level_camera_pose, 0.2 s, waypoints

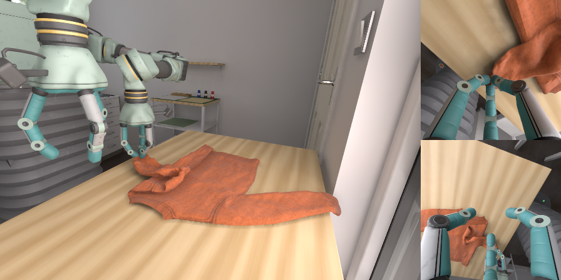R -201 129 320, 0 100 0, -81 0 58, 61, tips 0 -39 146, 33 19 146, -33 19 146. L -196 243 581, 0 100 0, 87 0 -50, 2, tips 0 8 147, 7 -5 148, -8 -6 147. Base. Camera 1050, 1 32 95, 100 -5 0
R450532330500600500419500558061t500500500i500500500m500500500 L451561395500600500587500450002t500500500i500500500m500500500 B500500500

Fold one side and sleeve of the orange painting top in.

Ri501500500 L453557396500600500585500447041t500470479i463522465m534520469
